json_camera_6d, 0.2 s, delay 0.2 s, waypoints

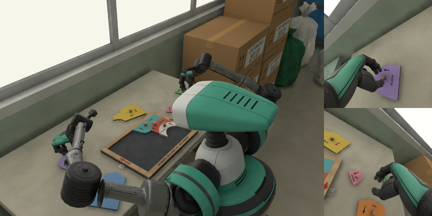R 125 -95 1527, -2 83 55, -55 -47 69, 23, tips 15 28 125, 23 65 125, 6 66 126, -10 40 66, -22 39 59. L -388 185 1225, -2 83 55, 93 22 -29, 22, tips 15 -28 125, 23 -65 125, 6 -65 125, -10 -40 66, -22 -39 60. Base. Camera 891, 1 -83 -55
{"right": {"position": [0.125, -0.095, 1.527], "rotation": [-0.832, 0.294, -0.470, -0.554, -0.466, 0.690], "gripper": 0.023, "thumb": [0.015, 0.028, 0.125], "index": [0.023, 0.065, 0.125], "middle": [0.006, 0.066, 0.126], "ring": [-0.010, 0.040, 0.066], "little": [-0.022, 0.039, 0.059]}, "left": {"position": [-0.388, 0.185, 1.225], "rotation": [0.363, -0.511, 0.779, 0.932, 0.216, -0.292], "gripper": 0.022, "thumb": [0.015, -0.028, 0.125], "index": [0.023, -0.065, 0.125], "middle": [0.006, -0.065, 0.125], "ring": [-0.010, -0.040, 0.066], "little": [-0.022, -0.039, 0.060]}, "base": [0.000, 0.000, 0.000]}

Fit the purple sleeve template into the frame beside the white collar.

{"right": {"position": [0.124, -0.095, 1.527], "rotation": [-0.832, 0.294, -0.470, -0.554, -0.466, 0.690], "gripper": 0.023, "thumb": [0.015, 0.028, 0.125], "index": [0.024, 0.066, 0.125], "middle": [0.006, 0.066, 0.126], "ring": [-0.010, 0.041, 0.065], "little": [-0.021, 0.039, 0.059]}, "left": {"position": [-0.388, 0.206, 1.239], "rotation": [0.363, -0.513, 0.778, 0.932, 0.217, -0.292], "gripper": 0.007, "thumb": [0.015, -0.037, 0.125], "index": [0.023, -0.059, 0.125], "middle": [0.007, -0.056, 0.126], "ring": [-0.010, -0.040, 0.065], "little": [-0.022, -0.039, 0.059]}, "base": [0.000, 0.000, 0.000]}
